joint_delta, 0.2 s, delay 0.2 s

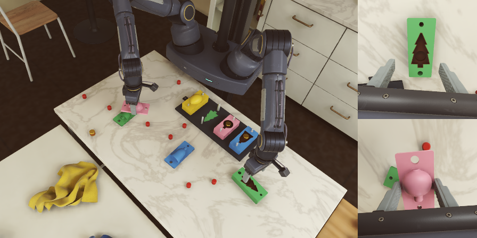R joints 9 54 33 86 -53 63 -71, 528 -105 952, 0 0 -100, 89 46 0, 57. L joints 9 45 -32 73 5 56 35, 515 460 954, 0 0 -100, 93 -37 0, 78. Torso joints 591. Base. Camera 1134 477 1956, -52 -31 -79, -57 82 5

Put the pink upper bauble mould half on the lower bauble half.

R391537532550472498526491 L517537500467519497533500 B500500500
